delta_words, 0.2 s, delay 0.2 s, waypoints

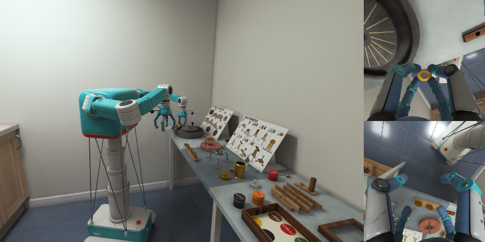R -94 278 991, 0 100 0, 11 0 99, 79, tips 0 -46 123, 46 0 123, 0 46 123, -46 0 123. L 14 396 1506, 1 100 0, 62 -1 -79, 22, tips 0 17 123, 17 0 123, 0 -18 123, -17 0 123. Base. Camera 532, 1 23 97, 100 -2 0

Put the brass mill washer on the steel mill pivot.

R close 1t500501500i501500500m500501500r499500500 L left 1 away 1 tipaway 0 close 3t500500500i498500500m500502499r502500499 B585499635
